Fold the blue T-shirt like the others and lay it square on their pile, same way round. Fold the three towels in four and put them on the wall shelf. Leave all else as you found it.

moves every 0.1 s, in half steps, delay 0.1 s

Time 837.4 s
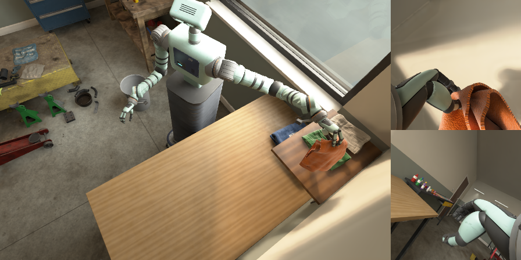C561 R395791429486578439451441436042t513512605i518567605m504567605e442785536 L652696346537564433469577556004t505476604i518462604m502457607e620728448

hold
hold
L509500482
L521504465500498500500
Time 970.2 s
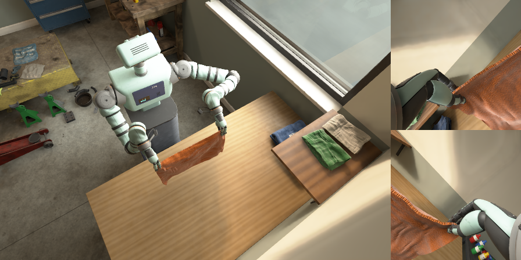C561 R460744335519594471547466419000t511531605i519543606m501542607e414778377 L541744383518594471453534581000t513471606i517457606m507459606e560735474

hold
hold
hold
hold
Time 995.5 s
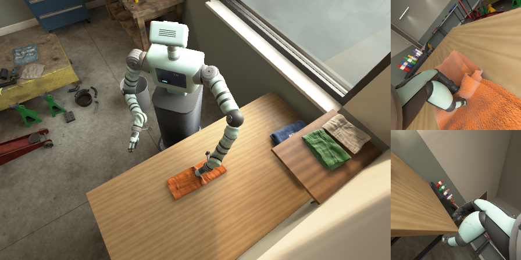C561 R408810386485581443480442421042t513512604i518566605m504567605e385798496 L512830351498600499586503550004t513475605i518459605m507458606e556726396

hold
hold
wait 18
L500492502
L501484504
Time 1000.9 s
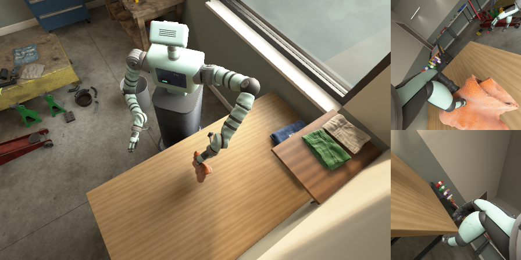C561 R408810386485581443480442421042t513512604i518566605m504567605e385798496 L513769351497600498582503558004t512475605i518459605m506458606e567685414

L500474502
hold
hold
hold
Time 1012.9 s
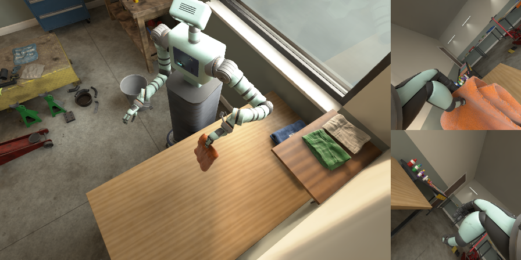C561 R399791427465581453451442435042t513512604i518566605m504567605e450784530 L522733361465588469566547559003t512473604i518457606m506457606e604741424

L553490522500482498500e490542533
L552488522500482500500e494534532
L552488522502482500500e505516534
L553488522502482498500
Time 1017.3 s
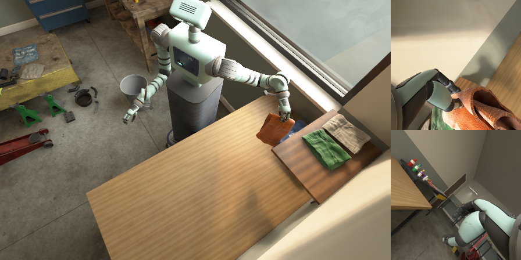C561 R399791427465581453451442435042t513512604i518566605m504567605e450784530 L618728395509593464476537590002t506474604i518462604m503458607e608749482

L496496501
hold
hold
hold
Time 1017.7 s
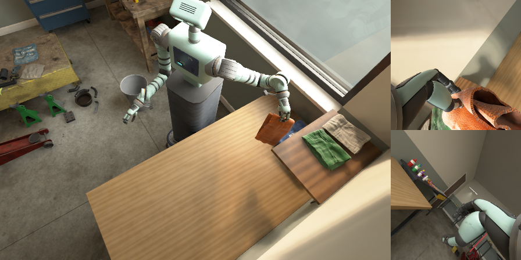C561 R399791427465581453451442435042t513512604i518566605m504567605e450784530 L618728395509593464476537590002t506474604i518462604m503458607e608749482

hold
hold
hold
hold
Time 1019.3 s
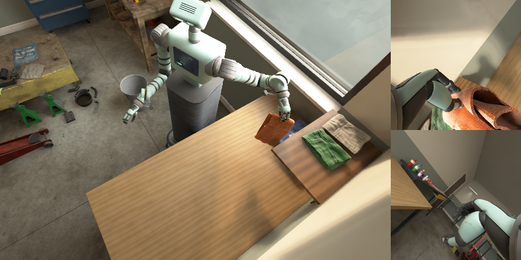C561 R399791427465581453451442435042t513512604i518566605m504567605e450784530 L618728395509593464476537590002t506474604i518462604m503458607e608749482

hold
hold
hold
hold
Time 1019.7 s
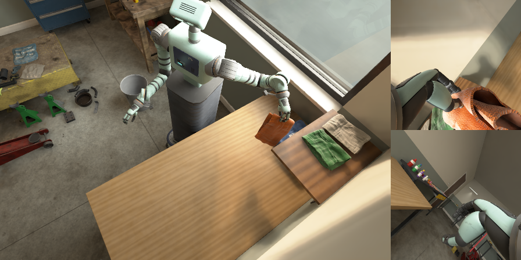C561 R399791427465581453451442435042t513512604i518566605m504567605e450784530 L618728395509593464476537590002t506474604i518462604m503458607e608749482

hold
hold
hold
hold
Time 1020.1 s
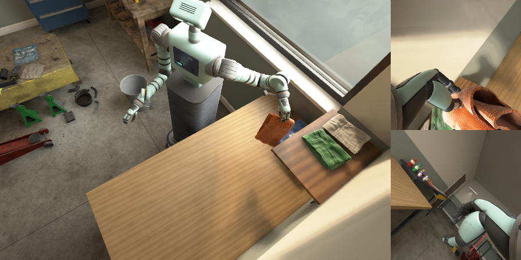C561 R399791427465581453451442435042t513512604i518566605m504567605e450784530 L618728395509593464476537590002t506474604i518462604m503458607e608749482

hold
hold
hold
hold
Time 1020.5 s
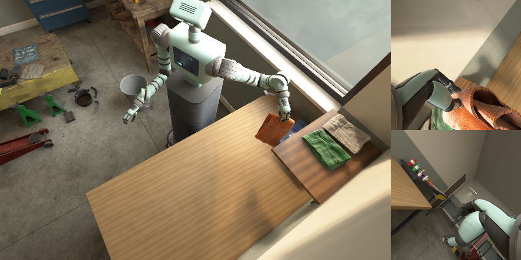C561 R399791427465581453451442435042t513512604i518566605m504567605e450784530 L618728395509593464476537590002t506474604i518462604m503458607e608749482

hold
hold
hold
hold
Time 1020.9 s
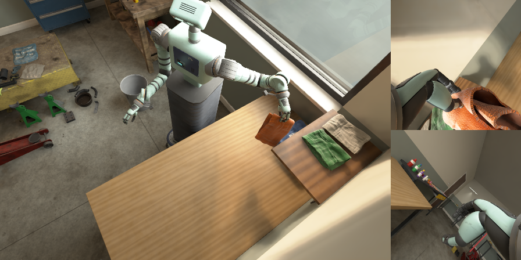C561 R399791427465581453451442435042t513512604i518566605m504567605e450784530 L618728395509593464476537590002t506474604i518462604m503458607e608749482

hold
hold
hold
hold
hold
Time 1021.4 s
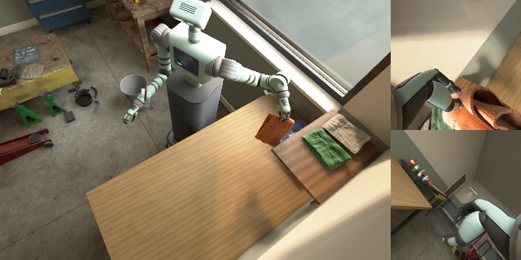C561 R399791427465581453451442435042t513512604i518566605m504567605e450784530 L618728395509593464476537590002t506474604i518462604m503458607e608749482

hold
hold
L507496493
L517498484
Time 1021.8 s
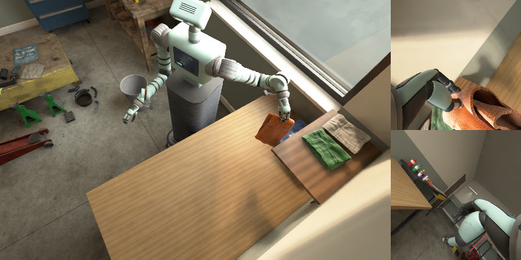C561 R399791427465581453451442435042t513512604i518566605m504567605e450784530 L618728395509593464476537590002t506474604i518462604m503458607e608749482

L520498479
L520496479
L521496481502498500500
L519496482
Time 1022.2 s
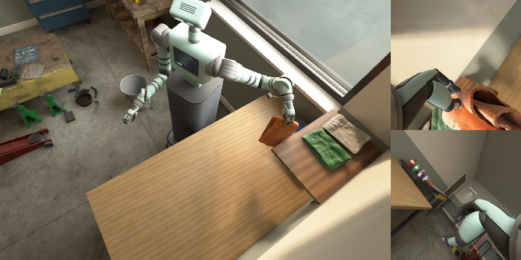C561 R399791427465581453451442435042t513512604i518566605m504567605e450784530 L623728391509593464476537590002t506474604i518462604m503458607e610748479

L516498480
L516498480
L514500481
L512500479
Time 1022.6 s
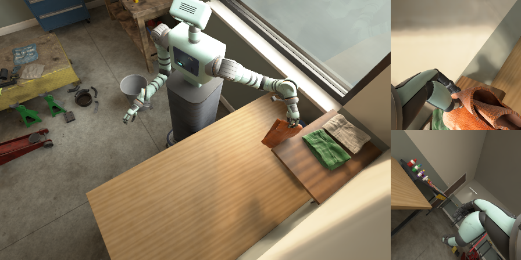C561 R399791427465581453451442435042t513512604i518566605m504567605e450784530 L628729386509593465475536590002t506474604i518462604m503458607e612747475

L512500479
L512500479500498500500
L512500479
L512500479500498498500
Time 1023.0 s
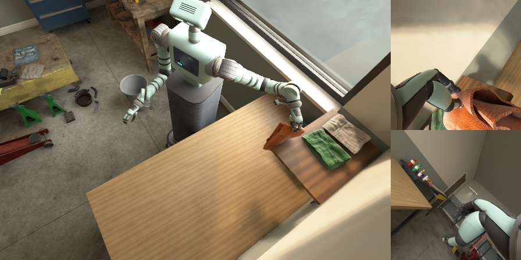C561 R399791427465581453451442435042t513512604i518566605m504567605e450784530 L631730381509593465475536590002t506474604i518462604m503458607e613746471

L512500479
L512502479500498500500
L512502477500496500500
L514502477
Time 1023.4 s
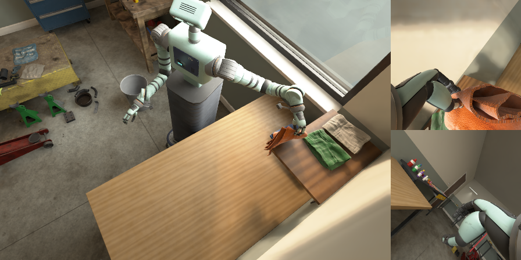C561 R399791427465581453451442435042t513512604i518566605m504567605e450784530 L634731376510593466474536590002t506474604i518462604m503458607e613746467

L514502477500498500500
L514504477500496500500
L513504475
L513502475500496498500
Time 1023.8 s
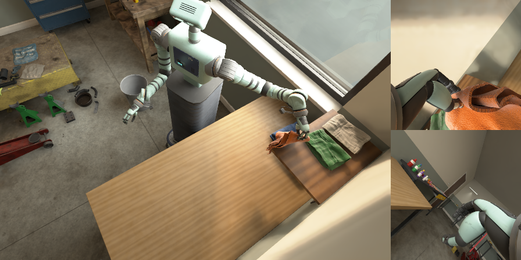C561 R399791427465581453451442435042t513512604i518566605m504567605e450784530 L638732371510593466471536589002t506474604i518462604m503458607e614745462

L514502477
L512502479
L506500489500498500500
hold
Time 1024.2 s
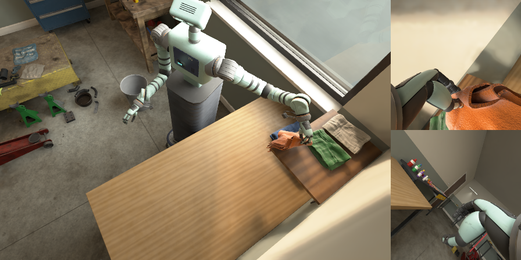C561 R399791427465581453451442435042t513512604i518566605m504567605e450784530 L641734366511593466470536589002t506474604i518462604m503458607e614745458

L498496500
L496496501498500498500
hold
hold
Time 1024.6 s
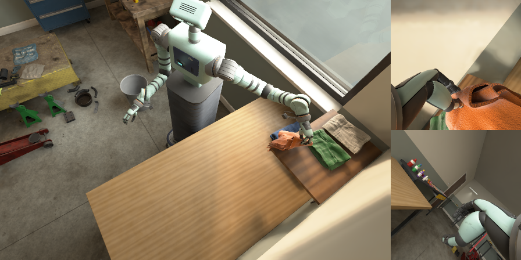C561 R399791427465581453451442435042t513512604i518566605m504567605e450784530 L641734365512593466470536588002t506474604i518462604m503458607e614745457

hold
hold
hold
hold
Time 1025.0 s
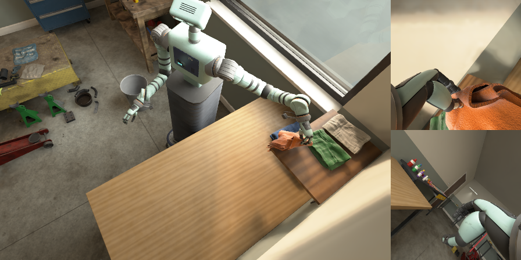C561 R399791427465581453451442435042t513512604i518566605m504567605e450784530 L641734365512593466470536588002t506474604i518462604m503458607e613745457

hold
hold
hold
hold
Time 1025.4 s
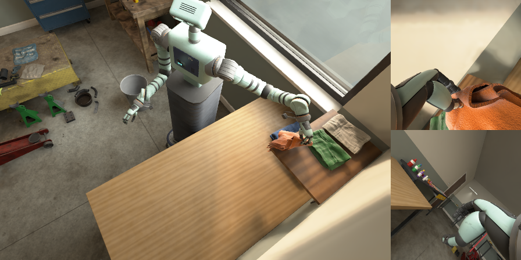C561 R399791427465581453451442435042t513512604i518566605m504567605e450784530 L641734365512593466470536588002t506474604i518462604m503458607e613745457

hold
L504500491500498500500
L512504481500496500500
L514506477500496500500
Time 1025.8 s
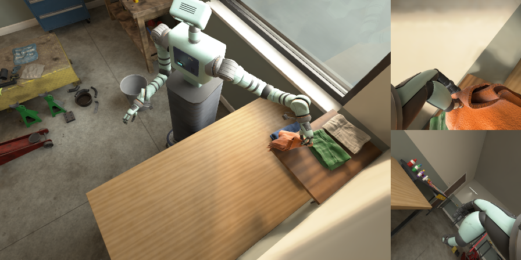C561 R399791427465581453451442435042t513512604i518566605m504567605e450784530 L642734364512593466469536588002t506474604i518462604m503458607e613745456

L514506477498496498500
L512504477498496498500
L512504479500496498500
L512504479500496498500
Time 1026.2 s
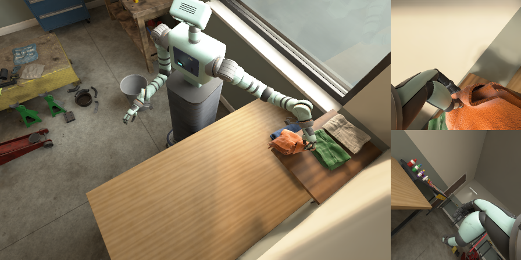C561 R399791427465581453451442435042t513512604i518566605m504567605e450784530 L645736359513593466466537587002t506474604i518462604m503458607e613745452

L512506477498496498500
L514506477498494500500
L514504477
L512504479500496498500
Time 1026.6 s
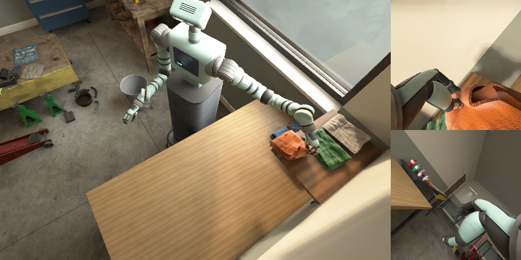C561 R399791427465581453451442435042t513512604i518566605m504567605e450784530 L648738354514593465464537585002t505474604i518462604m503458607e612745447

L512504479500496498500
L514504479500496500500
L514504477500494500500
L512504477
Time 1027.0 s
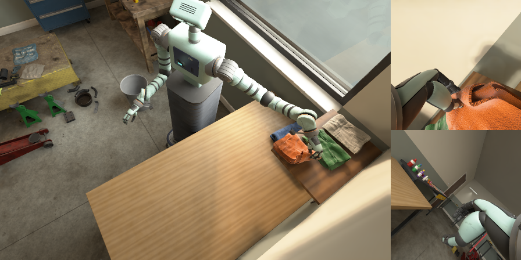C561 R399791427465581453451442435042t513512604i518566605m504567605e450784530 L652740348515593466461537584001t505474604i518462604m503458607e611743442

L512504479498496498500
L512504479498496498500
L512502479500496500500
L512502481500494500500
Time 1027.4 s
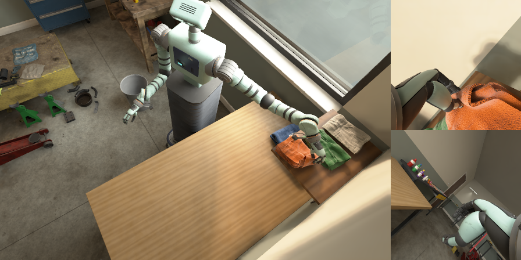C561 R399791427465581453451442435042t513512604i518566605m504567605e450784530 L655742343517593466458538583001t505474604i518462604m503458607e610742437

L510504481
L510502481498496498500
L510502481498496498500
L510502481500496498500
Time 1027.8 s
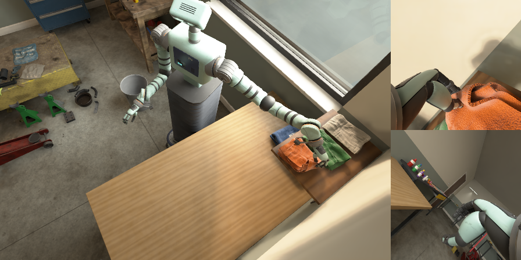C561 R399791427465581453451442435042t513512604i518566605m504567605e450784530 L658743339518592466456538581001t505474604i518462604m503458607e609741432

L510502481500494498500e497488484
L510504481498494498500
L511502483
L506500491
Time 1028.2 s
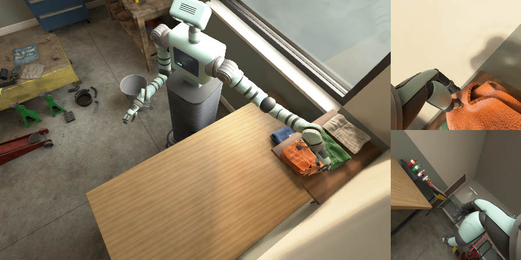C561 R399791427465581453451442435042t513512604i518566605m504567605e450785530 L661745334520592466453539579001t505474604i518462604m503458607e608738427

L500496498500498500500
hold
hold
hold
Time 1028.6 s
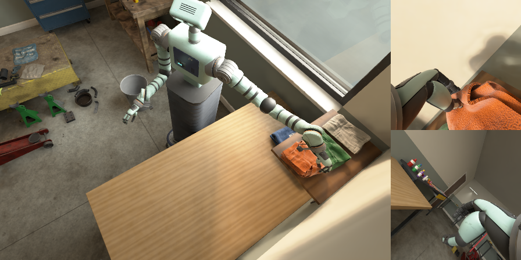C561 R399791427465581453451442435042t513512604i518566605m504567605e450785530 L662745333520592467452539579001t505474604i518462604m503458607e607737426

hold
L500496502
L501496504
hold
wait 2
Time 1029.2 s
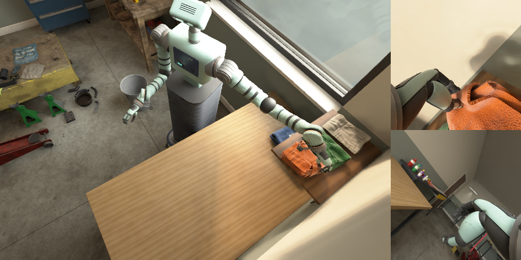C561 R399791427465581453451442435042t513512604i518566605m504567605e450785530 L662745333520592467452539579001t505474604i518462604m503458607e607737426

hold
L498498500t510473490i498512494m501509494
L500498498t508490497i500495500m500495498
L502498498498502498500t508508500i500479502m501484499
L502498498t508514500i501473501m501481499
L502498498t508518501i499474499m501481498
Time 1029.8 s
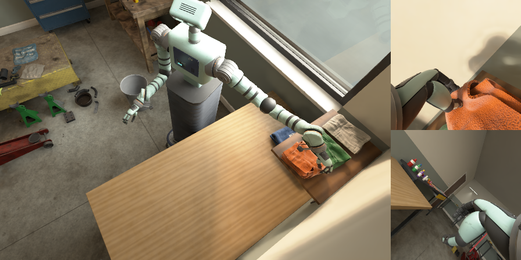C561 R399791427465581453451442435042t513512604i518566605m504567605e450785530 L662745332520592466453540579007t507473604i518455605m503451606e607737425

Lt503511500i499485499
L500498498t500504500i499495499m500494499
L502498498i500501500m500499500
L502498498498502498500
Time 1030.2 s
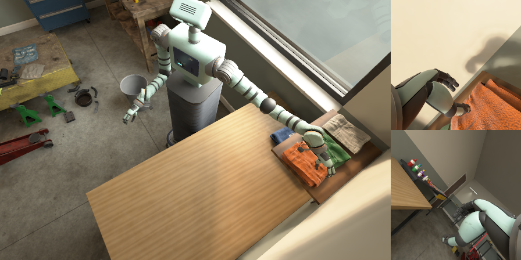C561 R399791427465581453451442435042t513512604i518566605m504567605e450785530 L663746331520592466453540579044t514489604i517432605m503433605e607736424

L500498498
L502498498
L503498495498500498500
L503498493495502497500
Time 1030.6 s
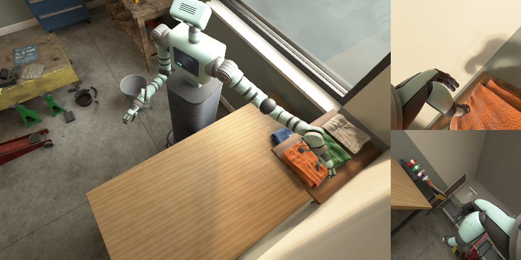C561 R399791427465581453451442435042t513512604i518566605m504567605e450785530 L664746330521591464454541579043t513489604i517433605m503433605e606736423

L505498493495502497500
L507496493495502497500
L506496491495502497500
L506496491493502497500
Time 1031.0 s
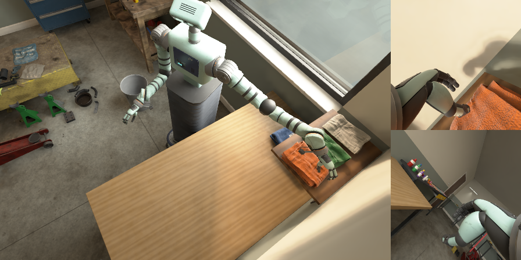C561 R399791427465581453451442435042t513512604i518566605m504567605e450785530 L665747328522590461456544578043t513489604i517433605m503433605e605735421

L504498491493502497500
L504498491495502495500
L505498493495502497500
hold
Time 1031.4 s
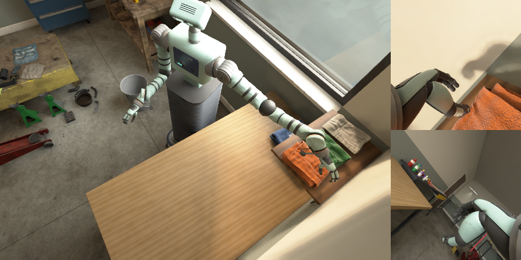C561 R399791427465581453451442435042t513512604i518566605m504567605e450785530 L667747325523587457459549577042t513489604i517433605m503433605e604734419

L500496500
hold
hold
L496496503
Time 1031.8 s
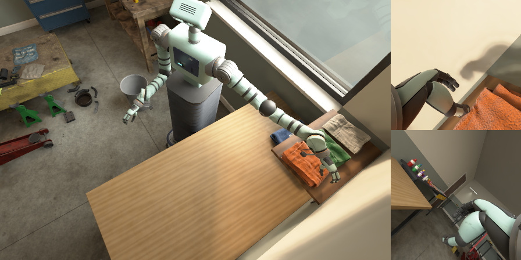C561 R399791427465581453451442435042t513512604i518566605m504567605e450785530 L668747324523587456459550576042t513489604i517433605m503433605e604733418

hold
L496494503
L497486505
L495476507
L493470507500502500500
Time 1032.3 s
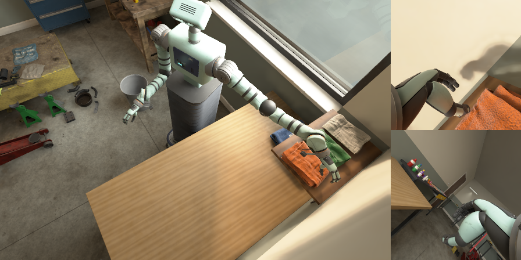C561 R399791427465581453451442435042t513512604i518566605m504567605e450785530 L667745325523587456459550576042t513489604i517433605m503433605e604733418

L493470507
L495470505502502500500
L493472507
L487474517500502502500
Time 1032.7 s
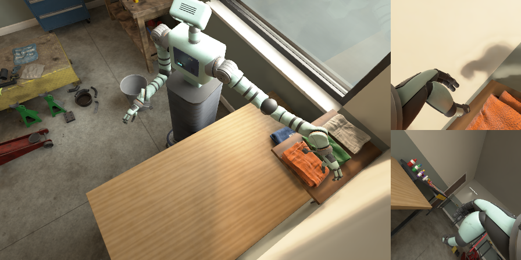C561 R399791427465581453451442435042t513512604i518566605m504567605e450785530 L666740326523587456460549577042t513489604i517433605m503433605e606732419

L481474526500504502500
L477476535502506502500
L472476541502506502500
L470476541502506502500
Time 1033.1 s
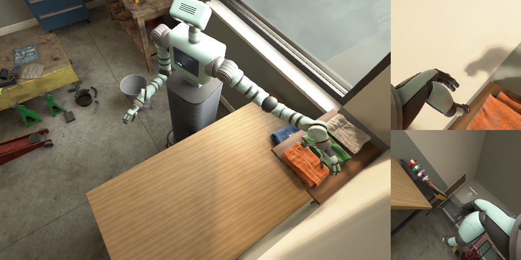C561 R399791427465581453451442435042t513512604i518566605m504567605e450785530 L662735332520588457462548579042t513489604i517433605m503433605e608734425

L469476539502506500500
L471478539502506502500
L471480539502506502500
L470482541502506502500
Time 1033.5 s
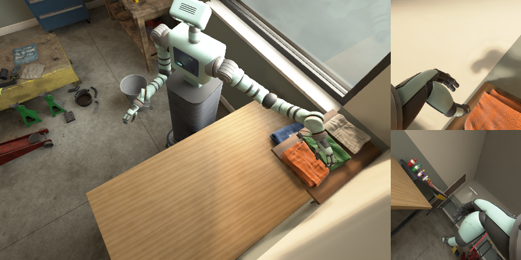C561 R399791427465581453451442435042t513512604i518566605m504567605e450785530 L656730340518589457465546581042t513489604i517433605m503433605e611737434

L468486543502506502500
L469488545500506502500
L467490546500506500500
L467492546502506500500
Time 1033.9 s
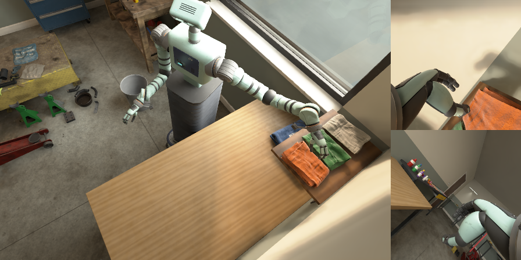C561 R399791427465581453451442435042t513512604i518566605m504567605e450785530 L649728350516589457468546583042t513489604i517433605m503433605e613740442

L467492546502508502500
L467492546500508502500
L467492546500506502500
L466492544502506500500e503504542
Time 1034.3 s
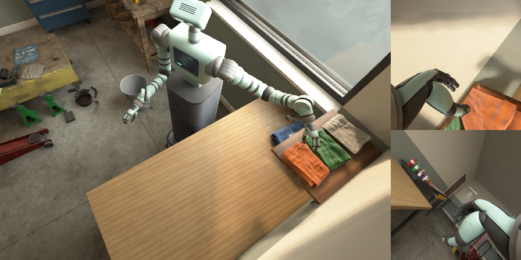C561 R399791427465581453451442435042t513512604i518566605m504567605e450785530 L642727360514589457473545585042t513489604i517433605m503433605e614744451

L466490544502506500500
L469492545500506502500
L470492543500506502500
L479494525
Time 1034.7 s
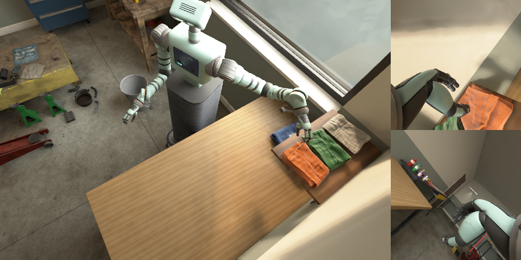C561 R399791427465581453451442435042t513512604i518566605m504567605e450784530 L636726370512589457476545586042t513489604i518433605m503433605e614745461

L491496508
hold
hold
hold
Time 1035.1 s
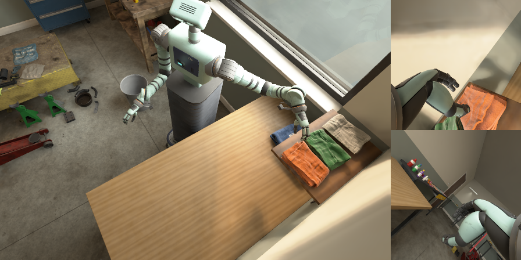C561 R399791427465581453451442435042t513512604i518566605m504567605e450785530 L634725372512590457477544587042t513489604i517433605m503433605e613746463

hold
L473496508500508500500
L448496513500514500500
L438498515500516500500
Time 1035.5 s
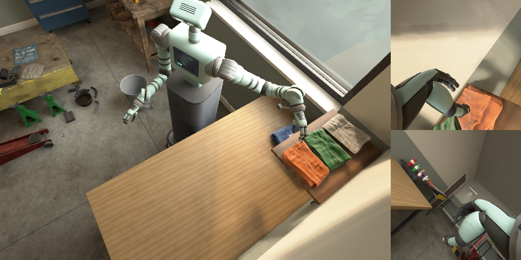C561 R399791427465581453451442435042t513512604i518566605m504567605e450785530 L630725373510590457480544587042t513489604i517433605m503433605e613746464

L435498513500516500500
L437498513500516500500
L440498515500516502500
L440496515500518502500
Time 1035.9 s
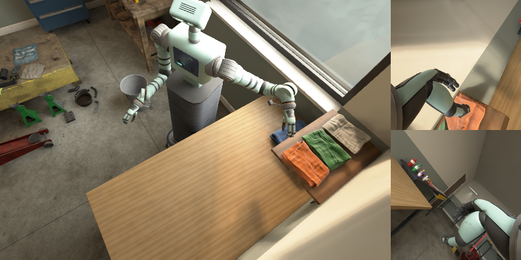C561 R399791427465581453451442435042t513512604i518566605m504567605e450785530 L617725376505590456491544589042t513489604i517433605m503433605e612749466

L439496513500518500500
L440498506502516500500
L443500500502516500500
L445500493502518500500
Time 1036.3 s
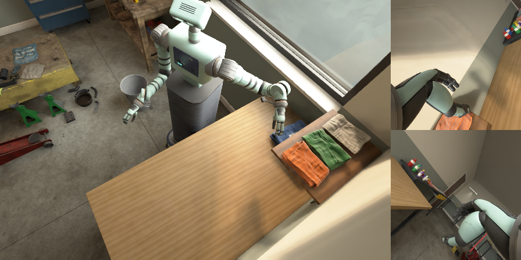C561 R399791427465581453451442435042t513512604i518566605m504567605e450785530 L604726378500590456502544590042t513489604i518433605m503433605e611750467

L447500491502518502500
L447500491500518502500
L447500491500516500500
L447500491502516500500e505496483
